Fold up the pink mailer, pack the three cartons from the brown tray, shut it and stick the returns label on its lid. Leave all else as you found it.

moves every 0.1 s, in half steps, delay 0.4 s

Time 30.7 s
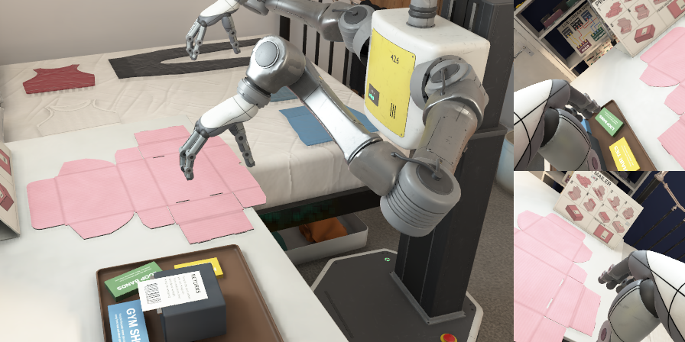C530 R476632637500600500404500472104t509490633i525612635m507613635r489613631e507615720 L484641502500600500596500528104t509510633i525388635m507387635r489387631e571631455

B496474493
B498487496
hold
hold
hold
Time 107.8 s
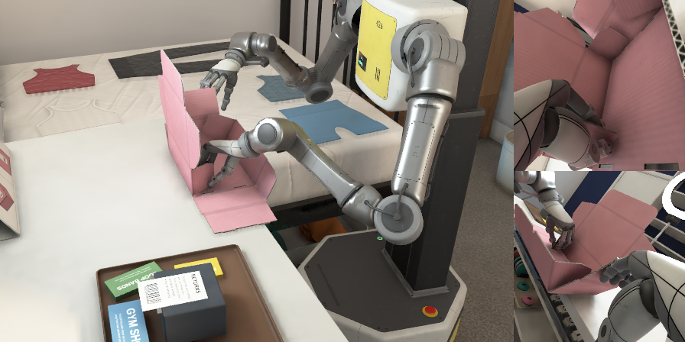C530 R476679653475587458460451422097t511502635i524611632m506618629r488622626e558696734 L474693567456588485573525436000t517456633i526444635m508442635r488439629e582686515

R505486477490518503500t499494498e463414644 Lt496475489
R519492473485516505500t500501501i501500501m500497501r500497502e465406637 Lt496475489i495517491m498510495
R527492464480520504500i500498501m500499500r500495502e491462551 Lt496475489i497518491
R525492452482526502500t500512503i500492502m500496501e506522473 Lt496475489
R523496447485528498500t500523504i500487503m500493501r500496501e515556422 Lt496474489i493515492
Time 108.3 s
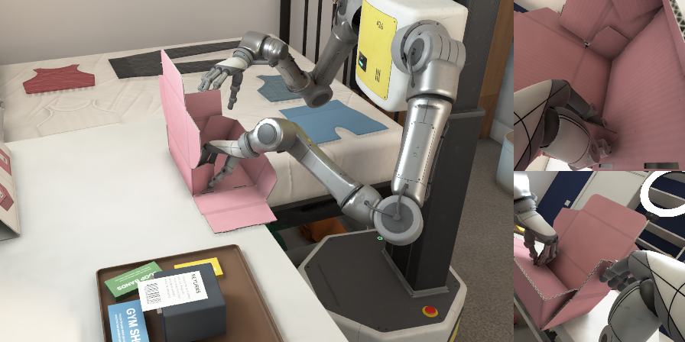C530 R478672643470584454448445434104t508487631i524616633m506616633r488617629e556698729 L474693567456588485573525436000t518456633i525444635m508442635r488439629e582686515

R519502446491526497500t500524503i500487503m500492501 Lt496474489
R515504447492524496500t499526503i500484504m500490502 Lt496475489i495517492
R509506455494520495500t498488499i501504499m500500501r500498500 Lt496475489i499518491r501506497
R501508464499512496500t497480498i502511497m500504500r500499500 Lt496475489i500519491
R485508471501504496500t497477497i503516496r500501500 Lt496475489
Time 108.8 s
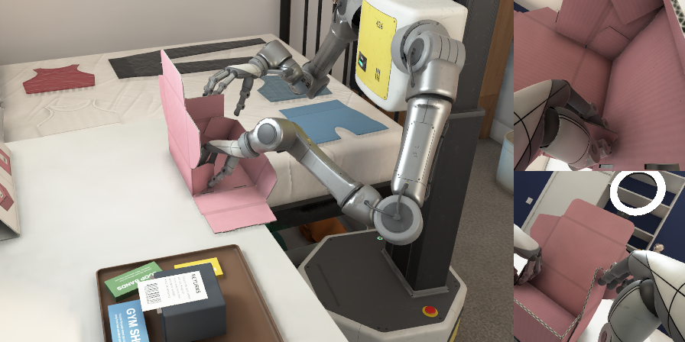C530 R484670632458576451436437456090t511502635i524606636m506610635r488611631e553693737 L474693567456588485573526436000t517456633i524444634m507442635r488439629e582686515

R464510473503500497500t498487497i503511497r500501500 Lt496475489i499518491
R460506479503496497500 Lt496475489
R465504482505496494500t499500500i501500500m500499500 Lt496475489i497517491
R476506483510492491500t500509502i500496501m500498500 Lt496475489
R486506483517486486500t500515503i499492502m500496500 Lt495475489
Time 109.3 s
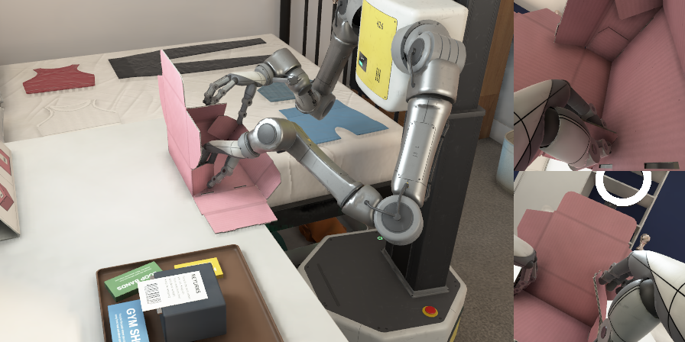C530 R483671623455576454429438467102t509493634i525613635m506610635r488611631e557703715 L474693567456588485573525436000t517456633i524444635m507442635r489439629e582686515

R493510485524484482500t500515503i499492503 Lt495475489i499518491
R496512487528486481500t499507501i500497501m500499501 Lt495475489
R496514487532490482500t499500500i500499500m500501501 Lt495475489
R496514487536492482500t498495499i500501500m500502500 Lt495475489
R496514489534496483500t498493499 Lt495475489
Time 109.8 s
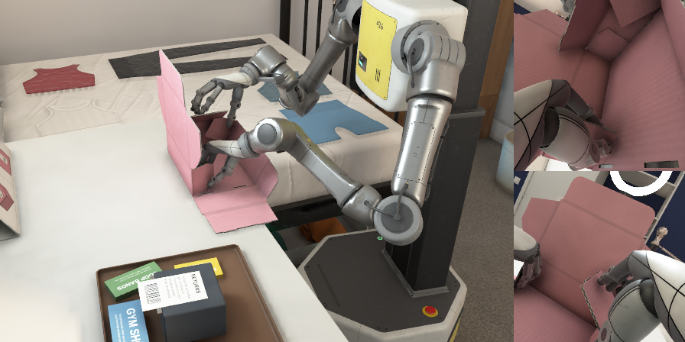C530 R476673618465584458427447456092t510499635i525607636m506607635r488611631e543699713 L474693567456588485573525436000t518456633i522443634m507442635r489439629e582686515

R496514493529498485500 Lt495475489m499511494
R496516501521490487500t499495499i501502499m500501500 Lt495475489
R497518511515478489500t499495498i501502499m500501500 Lt495475489
R496518520512468490500t499492498i502503499m501502501r500502500 Lt495475489
R498516526512460492500t498489497 Lt495476489
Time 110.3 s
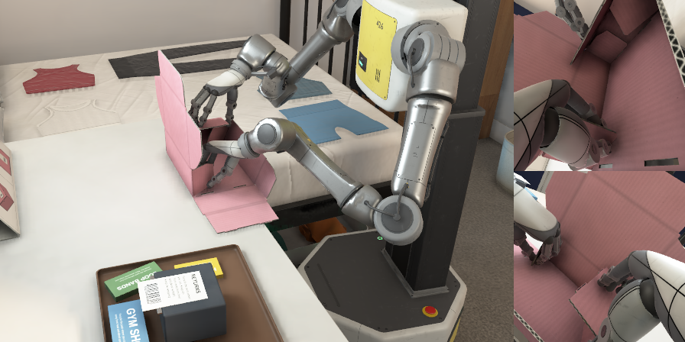C530 R476675616479596480425471441093t510499635i524607636m506608635r488611631e523689709 L474693567456588485573526437000t518456633i524443634m507442635r489439629e582686515

R501516525510456493500t498483496i503499501m503497502 Lt495476490
R500514521510454493500t497479495i503496502m504492503 Lt495476490
R497514518511454494500t496474493i504494502m504489503 Lt495476490
R493514513511452496500t496475494i505493503m506490502 Lt495477490
R493514511511452496500t497480496i504494502m505489502r500499500 Lt503471486i497517492m499509496r499499501
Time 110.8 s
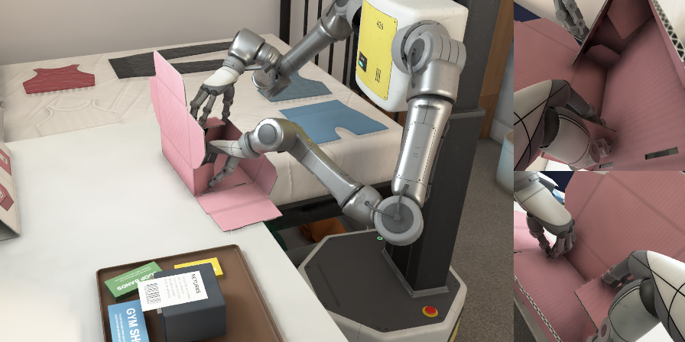C530 R476675619486597482438477425094t511507637i521616633m503619634r488612631e518683714 L474693567456588485573526437000t518455633i524443635m507442635r489440629e582686515

R493516511512454498500t498488498m505492501r500496500 Lt503471486
R488514510513456500500t498494499i499498501m503490502 Lt503471486i497518492
R485514507511456501500t498493499m500495501 Lt503473486m499511494r500502500
R484514503507456502500t498493499 Lt503474487i498520491
R482512502506456505500t498493499i500498501m500497501r504492502 Lt502474487i499521490m499512494r500503499
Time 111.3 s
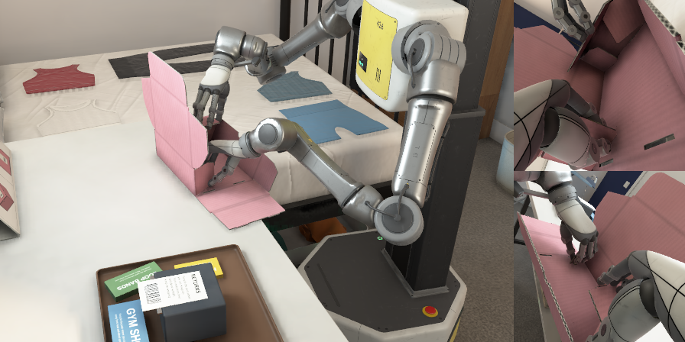C530 R475676620491597480469478407088t512509637i525608636m506618634r487614631e514675724 L474693567456588485573526436000t518454633i524441635m507441635r489439629e582686515

R479512498506458506500t498495499i500497501m500497501r503492501 Lt502474487
R476508497502460506500t498493499i500498501r502502500 Lt502475487
R477500493500460506500t498498499r500498500 Lt502474487
R476500491499462509500t499500499i500499500m500499500 Lt502474487
R483500493498474507500t499503500m500499500r500497501 Lt502475487
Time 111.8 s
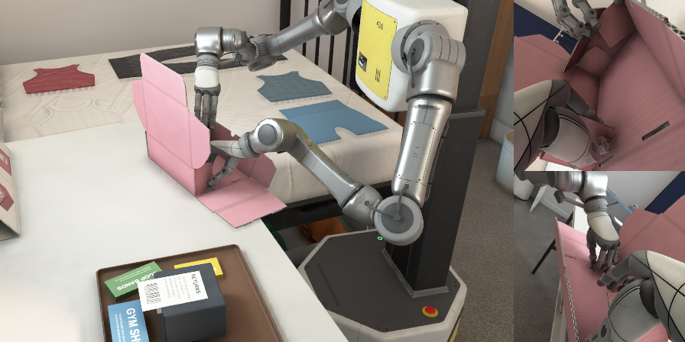C530 R471677620493598482506482402082t512510636i525606637m506611635r488610631e507665727 L474693567455588485573526436000t518453632i523440636m506441635r489439630e582686515

Rt499505500i500499500m500498500r500497501 Lt502475487
R500498500500498500500t499494498i501510497r500497500 Lt502475487
Rt499495498i501508497m500496499r500494500 Lt501475488
Rt499496498i501504497m500493499r500492500 Lt501475488
Ri500498498m500491500r500496500 Lt501475488
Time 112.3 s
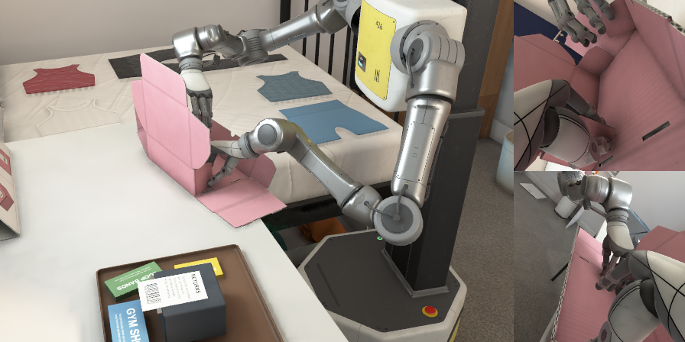C530 R465678619493597479536482408079t512509635i524600638m506609636r489608631e500659722 L474693567456588485573526437000t518453632i524440636m506441635r488440630e583686515

Rm500494500r500496500 Lt501475488
Rm500495500r500498500 Lt501476488i497520491m499510495
R501480497t500500501i500497500 L501512496t500482492i498516493m500509496
R501458496i500496500 L501516496t499487495i498513495m500507497r500501500
R501466497 Lt498490497i498511496
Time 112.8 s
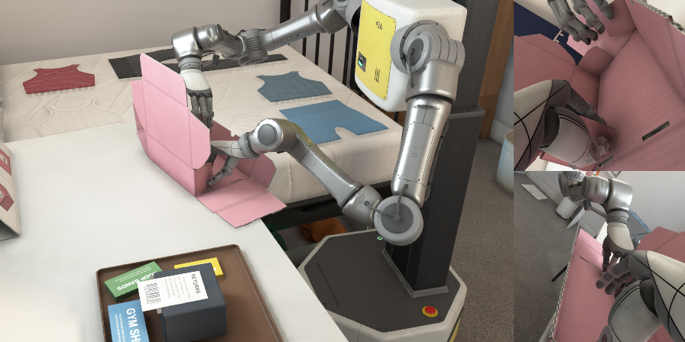C530 R465678619493598479536482408078t511506633i525601636m506600635r489600632e500659722 L474693567456588485573526437000t518453632i524440636m506441635r488440630e583686515

Lt498492497i498510496r501500500
Lt498494498m499506498
L500500500500500500500t500491497i499510497r500499501
Lt500491497
R502498499 Lt501490496i499509497m500505498
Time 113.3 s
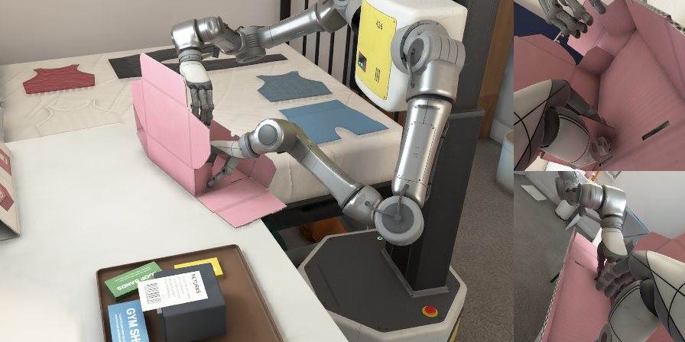C530 R466672618493598479536483408075t511506634i525597636m506596635r489598632e498656721 L474693567455588485573526437000t518453633i525439636m507440635r488439630e583687515

Lt501489496r500501500
Lt501489496
Lt501491496i499507497m500504498
R502490499 L501508497t501492497
R499472498501500502500 L502520493t501492497
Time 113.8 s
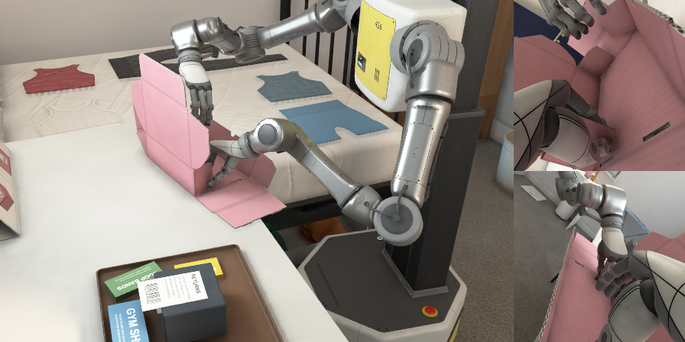C530 R465672618494598479536483408075t511506634i525597636m506596635r489598632e498656721 L474693567455588485573526437000t518455633i525440636m506441636r489438631e583687515

R499466496 L502528493499500498500t501493498
R499480496 L500528494499500496500t500494498
Lt500495499
Lt500495499
Lt500495499
Lt500495499
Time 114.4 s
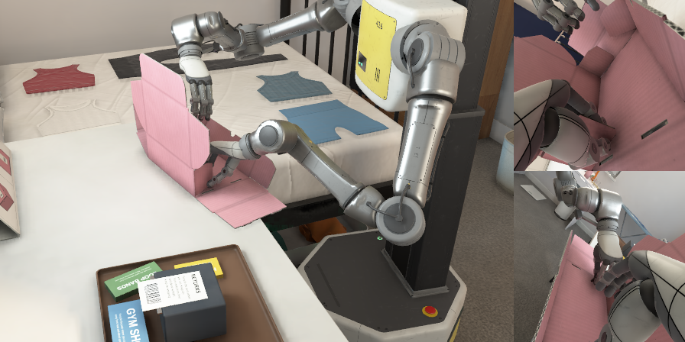C530 R465668618492597479536483408075t511506634i525597636m506596635r489598632e497654721 L474693567454588485572527437000t518453632i525439636m507440636r489438631e584687515

Lt500495499
hold
hold
R499500498
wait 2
R489478533498516501500t499495500i500504500m500504501r500504500 Lt500493497i498510497m499506498
R479458567497532499500t500497500i500502500m500503501r500502500 Lt501483492i497516494m499509496r500503499
R473458588495536497500t499494499i500505500m500506500r500505500 Lt503474486i496521491m499512494r500504499
R466474591492534496500t500497500i500503500m500503500 Lt503473486
R456490594489532493500t499494500i500506500m500506500r500506500 Lt503474487
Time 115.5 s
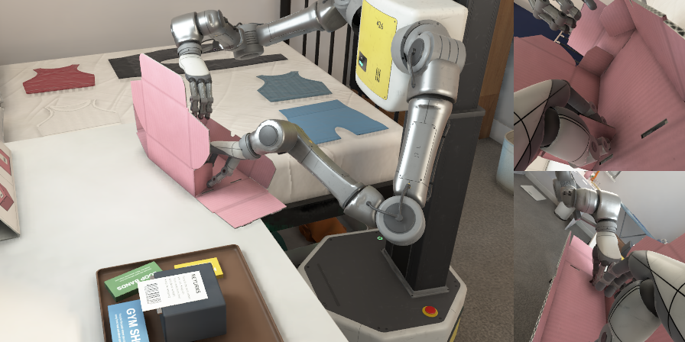C530 R465667618493598479536483408075t511506634i525597636m506596635r489598632e496653720 L474693567455588485572527436000t518453633i525439636m507439636r489438631e583686515

R449498598486530490500t500498500i500502500m500502500r500502500 Lt503475487r500504498
R445502597484528488500t499496500i500504500m500504500r500504500 Lt503475487
R446506588481526487500m500503500 Lt503475487
R454530573477524486500t499494500i500506500m500506500r500506500 Lt503475487
R462556554474522489500t500498500i500502500m500503500r500503500 Lt503475487
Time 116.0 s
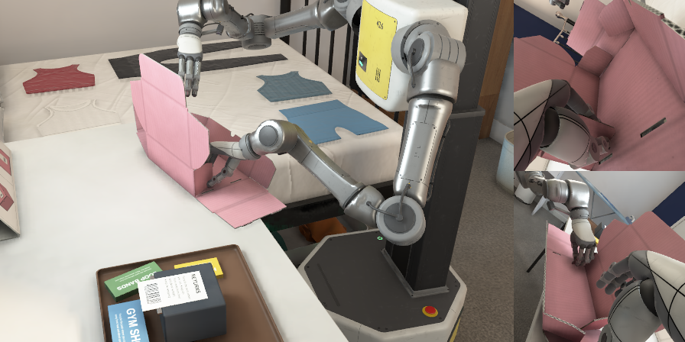C530 R457659639489596476506477403088t510499634i525603636m506603636r489604632e506651739 L474694566455588485572526436000t518452632i520439636m506440636r489439631e583686515

R480572523482516495500t499496499i500504499m500505499r500505499 Lt503475487
R498568492491508499500t500498500i500501500m500502500r500502499 Lt503475487
R517546467496504499500t499496498i500505498m500505498r500504499 Lt503475487
R528522456496506501500t500499500i500501500m500501500r500501500 Lt503475487
R535502451492512500500t500498499i500502499m500503499r500503499 Lt503475487
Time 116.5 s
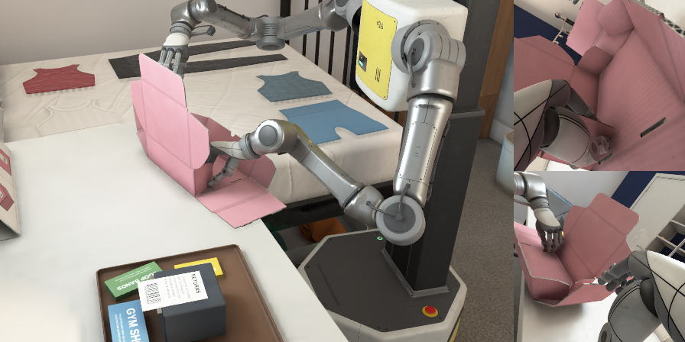C530 R444665661493591459481458411101t509493634i525610635m506610636r489610632e518657750 L474694566455588484572526436000t518452632i520439636m506440636r489439631e583686515

R539494452485518500500t500502501i500501500m500499501r500499500e537546490 Lt503475487
R542490453482524502500m500498501e550560484 Lt503475487
R542488453480530504500t500503501i500499500e559572473 Lt503475487
R542488453480532504500t500501500i501500500m500499500r500497501e565584452 Lt503475487
R539490452480532504500t500505501i500497501m500498500e567594426 Lt503475487
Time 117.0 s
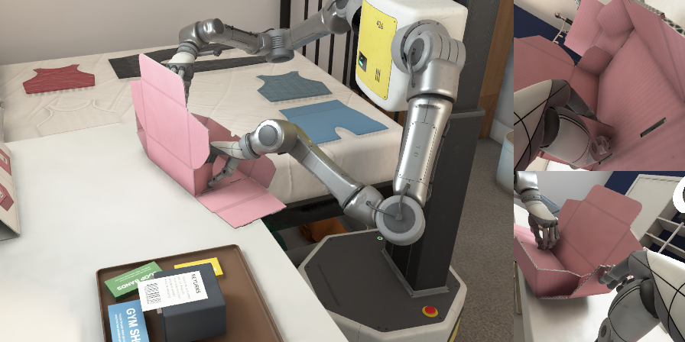C530 R448675654490588453473452417104t509489633i525612635m506614635r489614631e525667748 L474694567455588484572526436000t518452632i520439636m506440636r489439631e583686515

R536496453486532502500t500512503i500493502m500495500 Lt503475487
R533500452489534499500t500499500i500499500m500498500r500499500 Lt503475487
R531502452491536497500t500496499 Lt503475487
R527502454492536496500 Lt503475487
R520502458495530497500i501503499 Lt503475487
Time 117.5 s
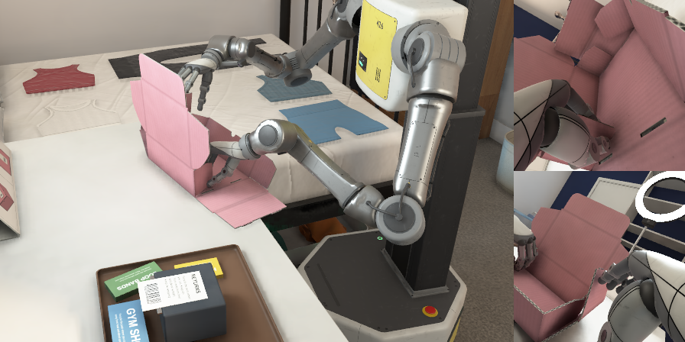C530 R459671641474578443455438436103t509492634i525611635m506612635r489611631e540687738 L474694567455588484572526436000t518452632i520439636m506440636r489439631e583686515

R512504465497520499500e532524421 Lt503475487
R502504472501510497500e504506467 Lt503475487
R492504475e479496494 Lt503475487
R483502474503496497500e464492499 Lt503475487
R476502472505492494500i500499501e455488497 Lt503475487r500503499
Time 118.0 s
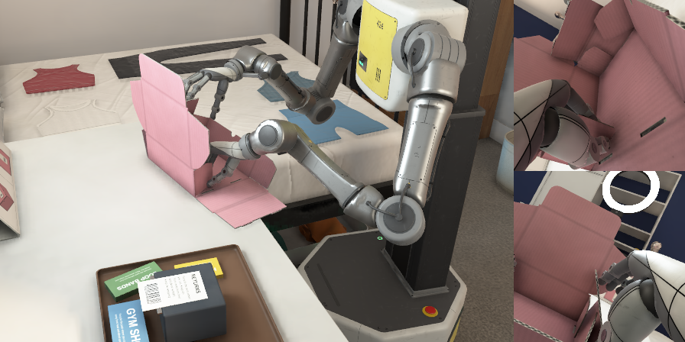C530 R466671630458574447437434459101t509492634i524610635m506609635r489610631e557705707 L474694566455588485572526436000t518451632i520439636m506440636r489439631e583686515

R468500472506490494500t500501501 Lt503475487
R466500473506488494500t500502501 Lt503475487
R478500484503490495500 Lt503475487
R492500494t500504501i500498501m500499500r500497500 Lt503475487
Rt500507502i500496501m500498500r500495500 Lt503475488
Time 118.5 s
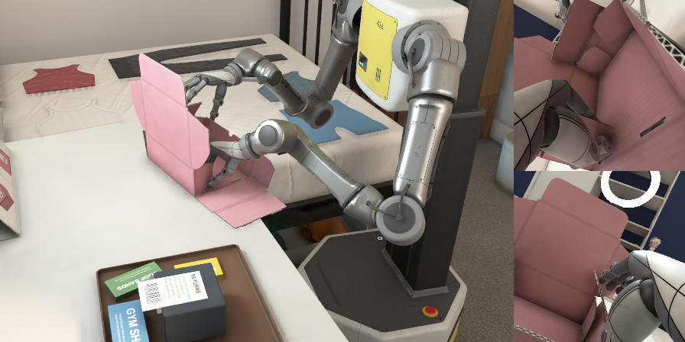C530 R463672623459576449434437459103t509491633i525612635m506609635r489610631e552705702 L474694566455588484572526436000t518451632i520439636m506440636r489439631e583686515

Rt500506501 Lt503475488
Rt500507502i500497501m500498500r500496500 Lt503475488
Rt500506501m500498500 Lt503475487
Rt500505501 Lt503475487
Rt500503501 Lt503475487
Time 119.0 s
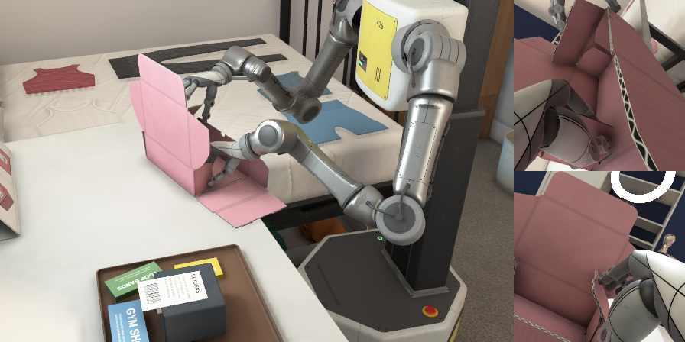C530 R459672620465578448435440453101t509492634i525609636m506609635r489608631e543701704 L474694566455588484572526436000t518451632i520439636m506440636r489439631e583686515

R499500498502500499500t499504501i500499500 Lt503475487
R498502494508492498500t499504501 Lt503475487
R496506489515484493500t499504501 Lt503475487
R496508487520482491500t499504501m500499500r500499500 Lt502475487
R495510485524484490500t499502500 Lt503475487
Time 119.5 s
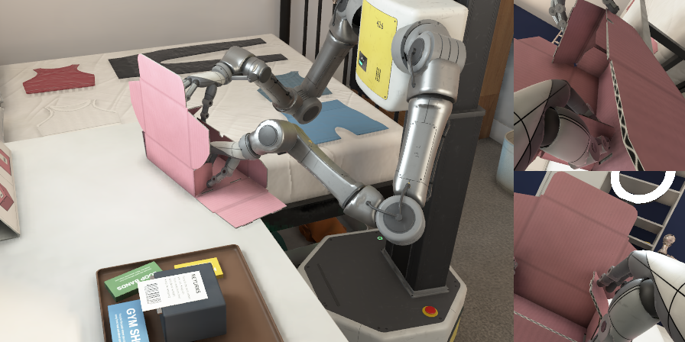C530 R459672620465578448435440453095t509495634i525606637m506606635r489604631e543701704 L474694566455588484572526436000t518451632i520439636m506440636r489439631e583686515

R497512484530488488500t499500500i500501499m500501500 Lt503475487
R497514484532492490500t499499499m500501500 Lt503475487
R498516486533494492500r500499500 Lt503475487
R496514489533496492500t500499500i500501500 Lt503475487
R496508495525490492500i500501500m500501500r500501500 Lt502475487
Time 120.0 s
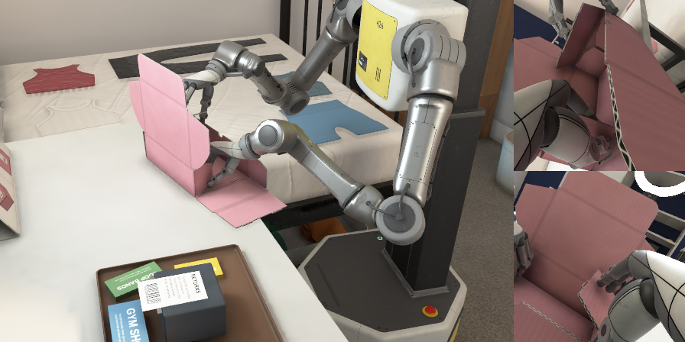C530 R459674618475587457438451438093t510496635i525606637m506605635r489603631e532695708 L474694566455588484572526436000t518451632i520439636m506440636r489439631e583686515

R495504504515484493500i500501500m500501500r500504500 Lt502475487
R494504514508474493500t500498499i500504499m500504500r500509500 Lt502475487
R494504521506468494500t500499500i500503500r500507500 Lt502475487
R494502521505464496500t499496499i500504499m500504500r500507500 Lt502475487
R493500519503462497500 Lt503475487
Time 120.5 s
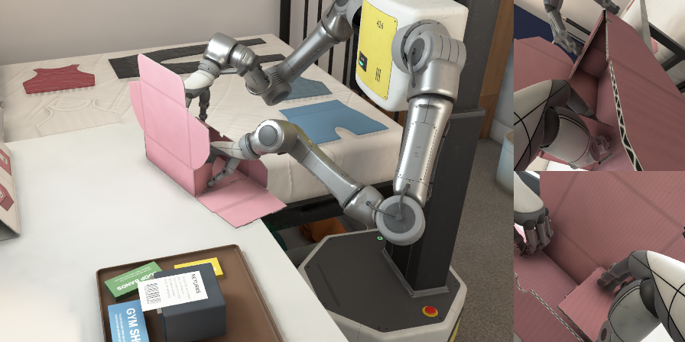C530 R459677616485597481440476424098t509493634i525607636m507607635r489602631e517685706 L474694566455588484572526436000t518451632i520439636m506440636r489439631e583686515

R496502514503462497500 Lt503475487
R496502508501462497500t500501500m501498501r500499500e478474509 Lt502475487
R495502504502462499500t500501500m501496501r500499500 Lt503475487
R496502499502462499500i500501500m501497501r500499500 Lt502475487
R492500496501464502500t500501501i500499501m500495501r500499500 Lt502475487
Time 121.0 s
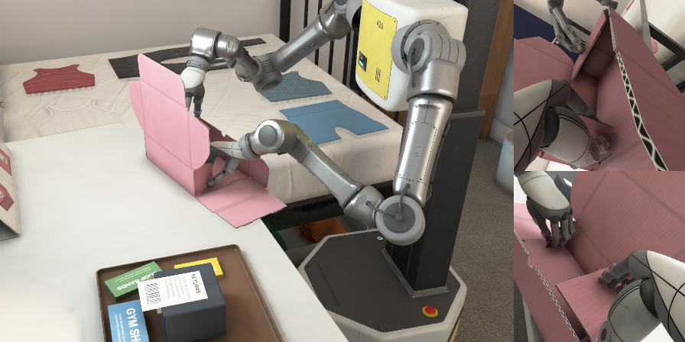C530 R458677621493598484464482408104t509490633i525612635m506616634r489613632e511677714 L474694566455588484572526436000t518451632i520439636m506440636r489439631e583686515

R492502494501464502500t500503501i500501500m500497501 Lt502475487
R490502495501462504500i500497501m500495501r500497500 Lt503475487
R487502493499462504500t500505501i500499500m501500499r500497500 Lt502475487
R487502492500464506500t500514503i500493502m501497500 Lt502475487
R486502488500464506500t500522503i500490502m500495500r500498500 Lt502475487
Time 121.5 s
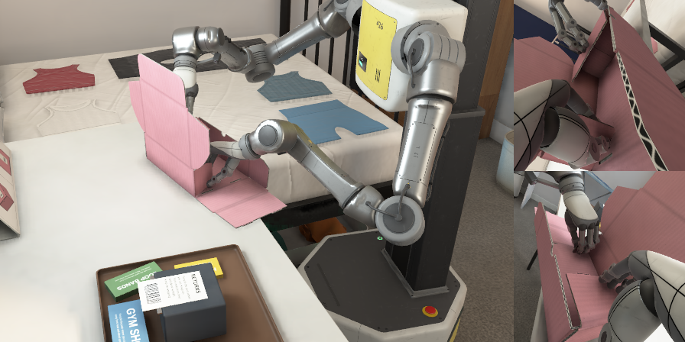C530 R456678621498599483498483401104t509490633i525613635m506614635r489612632e505670715 L474694566455588484572526436000t518451632i520439636m506440636r489439631e583686515

R483500486498464507500t500526502i499486503m500492501 Lt503475487
R481502487496464508500t500525498i499484503m500492501r500497500 Lt502475487
R479502486496464508500t499515497m500494501r500497500 Lt502475487
R477502486496466508500t498514496i500487501m500494500r500496500 Lt502475487
R484500488497478505500t498485497i501491496m500488499r500485500 Lt502475487
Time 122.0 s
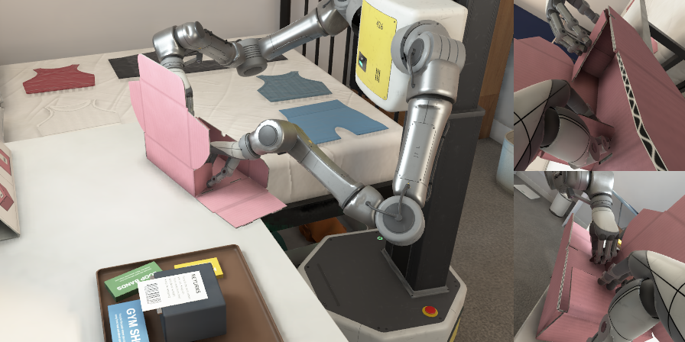C530 R453678619499598482533483407088t511505637i525608636m507610635r489609631e498662710 L474694566455588484572526436000t518451632i520439636m506440636r489439631e583686515

Rt497477497i501496495m500493499r500489500 Lt503475487
R499502498503498501500t496471497i501504495m500500499r500496500 Lt502475487
Rt498485499i501508498m500506500r500505500 Lt502475488
Rt499497501i500507499 Lt502475487
R499500498i500504501m500503500 Lt502475487
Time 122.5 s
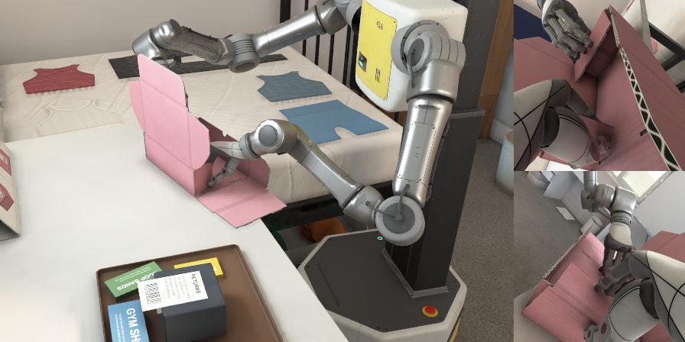C530 R449678616500597477560482422053t514525635i525593638m506597636r489601632e492656700 L474694566455588484572526436000t518451632i520439636m506440636r489439631e583686515

Ri499500502m500502500 Lt503475487
Lt503475487
Rt500501500i500496501m500500501 Lt502475487
R501504497i500497500r500498500 Lt502475487
R501508496499500503500t500506501i500494501m500498500r500495500 Lt502475487
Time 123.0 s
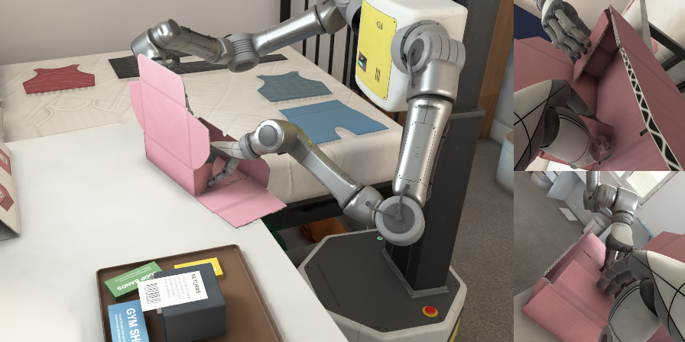C530 R448678616499598478561483423082t511501634i525600633m506599635r489599632e492655700 L474694566455588484572526436000t518451632i520439636m506440636r489439631e583686515

R500510494497500505500t501515501i499490501m500495500 Lt502475487
R500508494498500507500t501527498i499484500m500492499r500495500 Lt502475487
R498508492499500509500t501523497i499485499m500492499r500496500 Lt502475487
R496510493499502509500t501525494i499480498m500487499r500495500 Lt502475487
R496508493499502509500t498488500i500501500m500497500 Lt502475487
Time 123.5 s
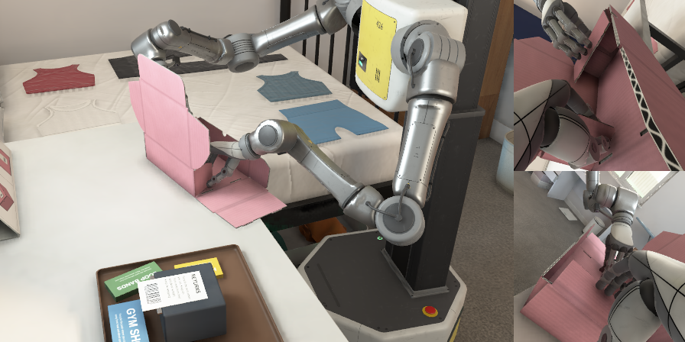C530 R449679615499597477561483423079t511504634i525598635m506599636r489597632e492656700 L474694566455588484572526436000t518451632i520439636m506440636r489439631e583686515

R496508493497500511500t498487502i501501501m500497501r500494500 Lt502475487
R494508489496500514500t497484502i501505501m500501501r500496500 Lt503475487
R491508490497502516500t500497500r500499500 Lt502475487
R486508490497502518500t501504500m500497500r500498500 Lt502475488
R484508490496502520500t501507499i499496499m500498499r500495500 Lt502475487
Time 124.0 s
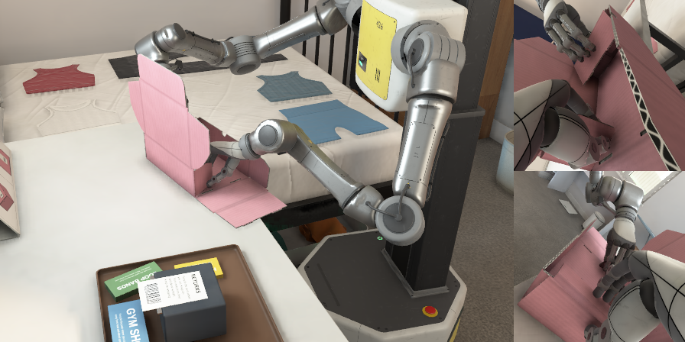C530 R448680614492597476561485422041t515526633i524582635m506585635r489590632e493658701 L474694566455588484572526436000t518451632i520439636m506440636r489439631e583686515

R487508492496504522500t500507499i499494499 Lt502475487
R492510494496504522500t500507499i499493499m500498499r500496500 Lt502475487
R493512498496502522500t500505500m500498500r500497500 Lt502475487
R494516500496500522500t500504500i500494500m500497500r500497500 Lt502475487
R494516502495498523500t500503500r500497500 Lt502475487
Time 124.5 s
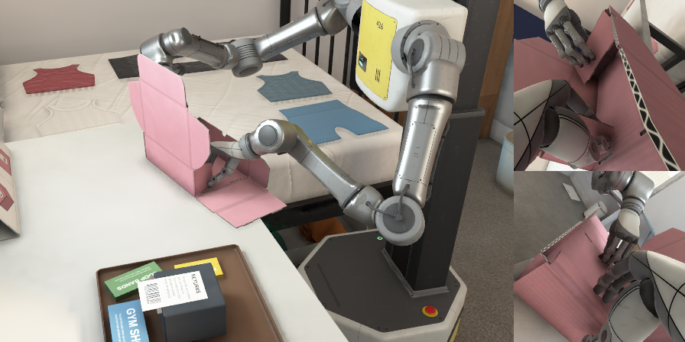C530 R444682611478593472563492422053t513517634i525588636m506584635r489585632e495660701 L474694566455588484572526436000t518451632i520439636m506440636r489439631e583686515

R495518504495496523500t500503500i500494500m500497500r500497500 Lt502475487
R495518504494496521500t500502500 Lt502475487
R493516504493496519500t499501500 Lt502475487
R491516505493498517500t499501500 Lt502475487
R489516506492500515500t499500500 Lt502475488
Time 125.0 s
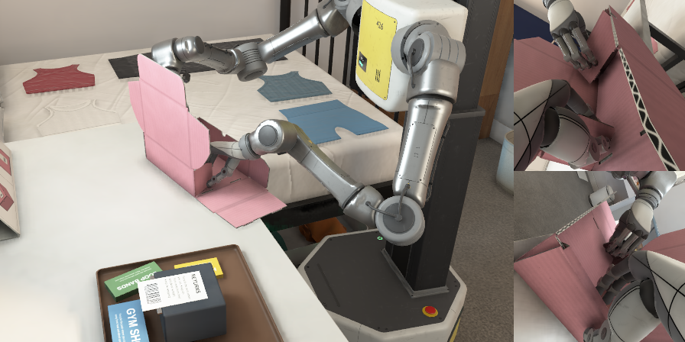C530 R442684610460586469563501422041t514524634i525583635m506581634r489579632e499665705 L474694566455588484572526436000t518451632i520439636m506440636r489439631e583686515

R489514506493500511500t499500500 Lt502475488
R489514506496500508500t499500499i500495500 Lt502475487
R489512504497500503500t499500500 Lt502475487
R489510504495500497500t499500500 Lt502475487
R489508506492502496500t499500500 Lt502475487
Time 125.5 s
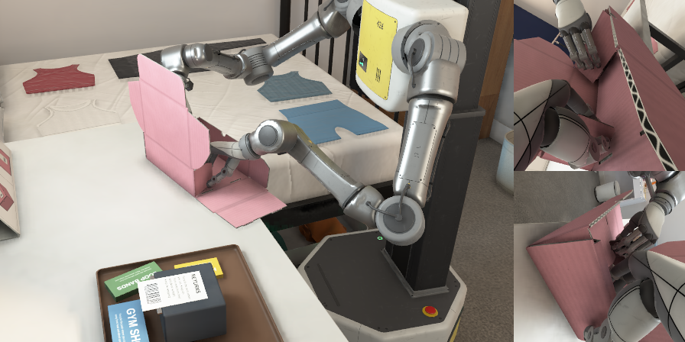C530 R441686611448576461564505424039t515526634i525583635m506579634r489577632e504670709 L474694566455588484572526436000t519451632i520439636m506439636r489439631e583686515

R491506505492502494500t499501500 Lt502475488
R491504505492502494500t499501499 Lt502475488
R491502505492502494500t499502499i500491499 Lt502475487
R493500504494500494500t499503499 Lt502475487
R493498504494500494500t499503500i499490499m500498500 Lt502475487
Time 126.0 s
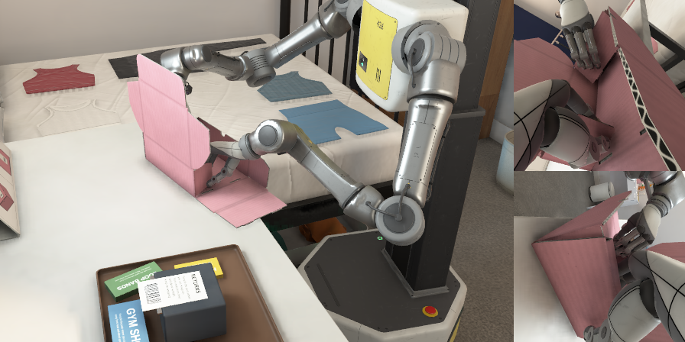C530 R440687611448573455565500424040t515526634i525586635m506579635r489577632e505672710 L474694566455588484572526436000t519451632i520439636m506439636r489439631e583686515

R493498504492502494500t499504500i499489499 Lt502475487
R495498506490502495500t500506499i499487499m500496500r500498500 Lt502476487
R495496506490500495500t500507498i499486498m500495499r500497500 Lt502476487
R495496506491500492500t500507498i499485498m500494499r500497500 Lt502476488
R495498506491500492500t499506499i499485498m500494499r500497500 Lt502476488
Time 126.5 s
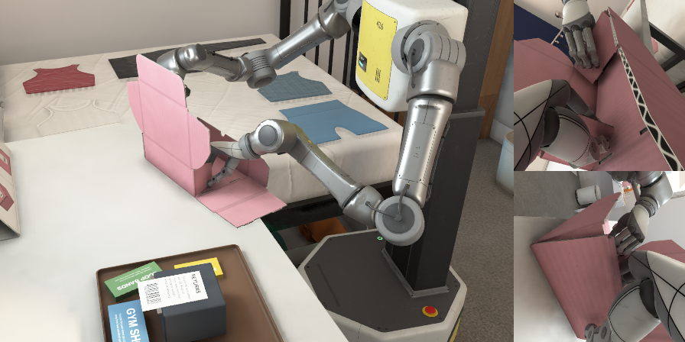C530 R440687611453573450565490424038t515529633i526586635m506580635r489577632e506673710 L474694566455588484572526436000t519451632i520439636m506439636r489439631e583686515

R495496506489500493500t499506499m500494499 Lt502476488
R495496506492500494500t500508498i498485498m500493499r500498500 Lt502475488
Rt500510497i498485497m500493498r500498500 Lt502475488
R497498503t500512497i498484497m500492498r500497500 Lt502475488
Rt500513496i499483497m500492498 Lt502475487
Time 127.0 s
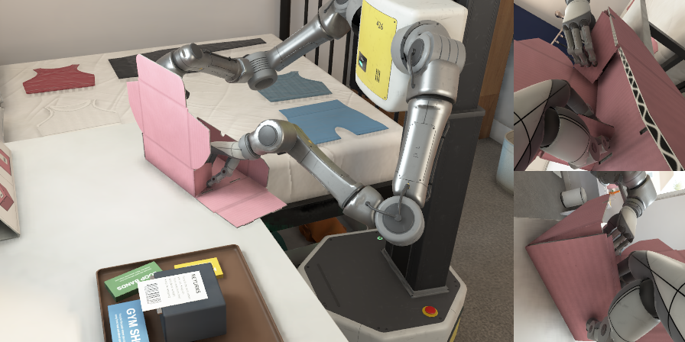C530 R439686612457571444564479426028t516535632i526581636m506577635r489573632e507675710 L474694566455588484572526436000t519451631i520439636m506439636r489439631e583686515

Rt500514495i498483496m500491497r500496499 Lt502475487
Rt501516495i498482496m499491498r500496499 Lt502475487
Rt501517494m499490497r500496499 Lt502475487
R496502501t501518493i498481495 Lt502476487
R497510497503500501500t500515495i498484496m500491497 Lt502476487
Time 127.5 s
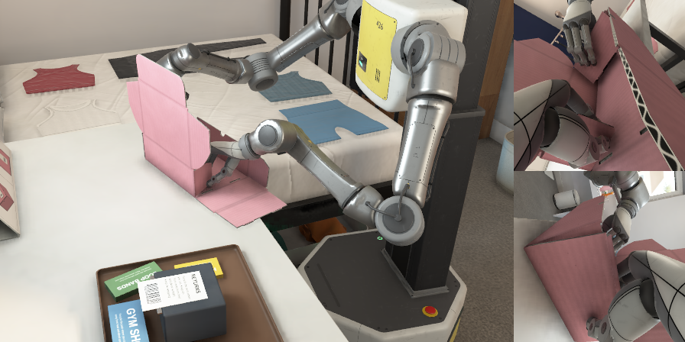C530 R439686612459570441563475427024t516537632i525578636m507575635r489571632e508675710 L474694566455588484572526436000t519451632i520439636m506439636r489439631e583686515

R496516495503498503500t500511497i499486497m500493498 Lt502476488
R496520493505498503500t500509497i499488497m500494498r500498499 Lt502475488
R496528495507498502500t499507498 Lt502475488
R496534495509498503500t500506499 Lt502475488
R494538495510500505500t500506499i499489498m500496499 Lt502475487
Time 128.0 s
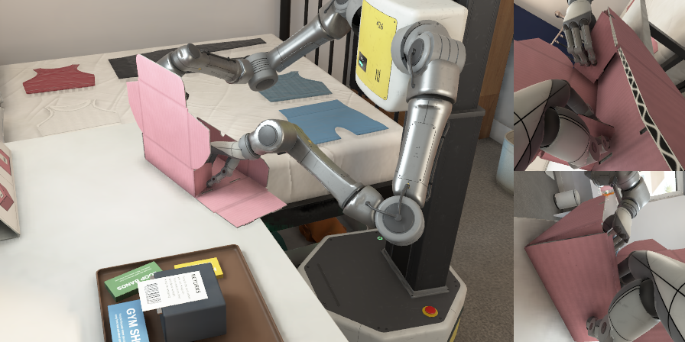C530 R439686612458570442563476426022t517537632i525577636m506573635r489569631e508675710 L474694566455588484572526436000t519451631i520439636m506439636r489439631e583686515

R495540497512502505500t500507499 Lt502475487
R494536500t500507498i500490499 Lt502476487
R494534502508500500500t500507498 Lt502476488
R494530502506500500500t500507498 Lt502476488
Rt500507498r500499500 Lt502476488
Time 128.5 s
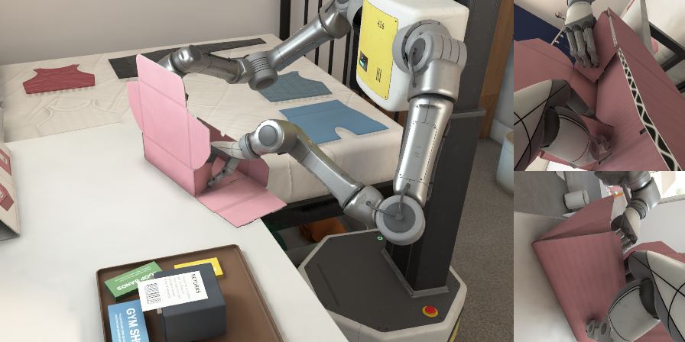C530 R439688611456570444566482427025t516534633i524576635m506573634r489568631e507675709 L474694566455588484572526436000t519451632i520438636m506439636r489439631e583686515

Rt500508498 Lt502476488
Rt500508498 Lt502476488
Rt500507499 Lt502476488
Rt500507499 Lt502476488
Rt500507498i500489498r500499500 Lt502476488
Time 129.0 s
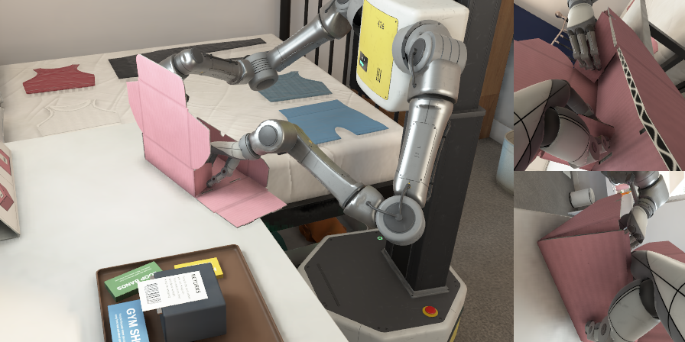C530 R440689610455571446566486426027t516532633i524578636m506574635r489569631e507675709 L474694566455588484572526436000t519451632i520438636m506439636r489439631e583686515

Rt500503499i500495499m500498500 Lt502476488
R494526502t500500499i500499500m500499500r500499500 Lt502476488
R496526501i501500500m500501500r500501500 Lt502476488
R496520499t500499500i500499500 Lt502476488
R497518499i500499500r500501500 Lt502476488
R499516498t500499500i500499500m501500500r500501500 Lt502476488
R499516498t500498500i501501500m500501500r500503500 Lt502476488
Rt500498500m500501500 Lt502476488
R499514498 Lt502476488
